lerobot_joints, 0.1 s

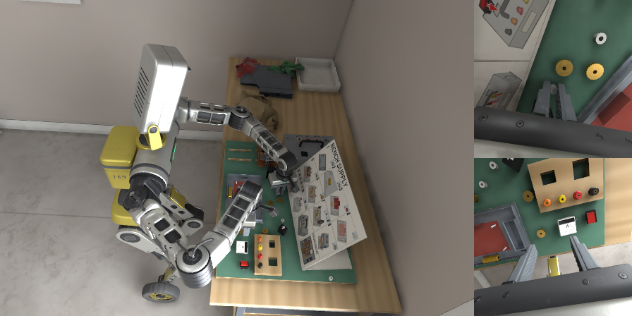R joints 112 50 -108 117 -77 83 -116, 384 -188 964, 0 0 -100, 1 -100 0, 56. L joints 79 11 -85 63 79 -88 -23, 534 43 847, 0 0 -100, -96 -27 0, 11. Torso joints 374. Base. Camera 315 -741 1988, 2 64 -76, 100 3 5
{"right_j1.pos": 112.5, "right_j2.pos": 50.0, "right_j3.pos": -107.6, "right_j4.pos": 117.3, "right_j5.pos": -77.4, "right_j6.pos": 83.5, "right_j7.pos": -116.0, "right_grip.pos": 51, "left_j1.pos": 78.7, "left_j2.pos": 10.6, "left_j3.pos": -84.8, "left_j4.pos": 62.6, "left_j5.pos": 78.8, "left_j6.pos": -87.7, "left_j7.pos": -22.7, "left_grip.pos": 10, "t1.pos": 374.0, "forward.pos": 0.0, "left.pos": 0.0, "turn_left.pos": 0.0}

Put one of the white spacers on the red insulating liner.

{"right_j1.pos": 112.5, "right_j2.pos": 50.0, "right_j3.pos": -107.6, "right_j4.pos": 117.4, "right_j5.pos": -77.4, "right_j6.pos": 83.4, "right_j7.pos": -116.0, "right_grip.pos": 51, "left_j1.pos": 80.1, "left_j2.pos": 10.9, "left_j3.pos": -83.9, "left_j4.pos": 63.6, "left_j5.pos": 79.5, "left_j6.pos": -89.5, "left_j7.pos": -22.3, "left_grip.pos": 0, "t1.pos": 374.0, "forward.pos": 0.0, "left.pos": 0.0, "turn_left.pos": 0.0}
